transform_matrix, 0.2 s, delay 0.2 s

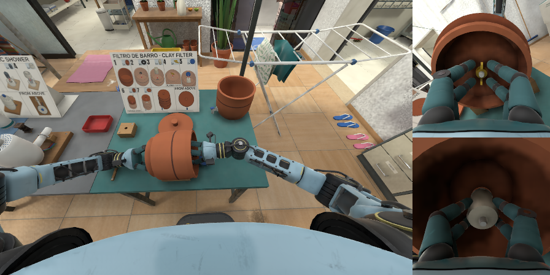R 371 77 104, 1 99 -13, 0 -13 -99, 31, tips 19 -21 129, 19 26 131, -19 27 130, -19 -22 130. L 373 178 91, -2 -99 12, -82 -6 -57, 18, tips 18 17 131, 19 -17 131, -19 -18 131, -19 17 131. Base. Camera 123 -3 589, 55 -3 -83, -5 -100 0
right matrix: 1.000 -0.001 0.015 0.371 -0.015 -0.128 0.992 0.077 0.001 -0.992 -0.128 0.104; gripper: 0.031; thumb: 0.019 -0.021 0.129; index: 0.019 0.026 0.131; middle: -0.019 0.027 0.130; ring: -0.019 -0.022 0.130
left matrix: -0.575 -0.818 -0.015 0.373 0.110 -0.059 -0.992 0.178 0.811 -0.572 0.124 0.091; gripper: 0.018; thumb: 0.018 0.017 0.131; index: 0.019 -0.017 0.131; middle: -0.019 -0.018 0.131; ring: -0.019 0.017 0.131
base: 0.000 0.000 0.000

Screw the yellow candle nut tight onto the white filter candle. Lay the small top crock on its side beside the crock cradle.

right matrix: 1.000 -0.001 0.016 0.371 -0.016 -0.126 0.992 0.077 0.001 -0.992 -0.126 0.103; gripper: 0.016; thumb: 0.018 0.001 0.119; index: 0.019 -0.015 0.110; middle: -0.019 -0.013 0.111; ring: -0.019 0.016 0.109
left matrix: -0.574 -0.818 -0.015 0.373 0.110 -0.059 -0.992 0.179 0.811 -0.571 0.124 0.091; gripper: 0.009; thumb: 0.018 0.012 0.131; index: 0.019 -0.012 0.131; middle: -0.019 -0.014 0.131; ring: -0.019 0.012 0.131
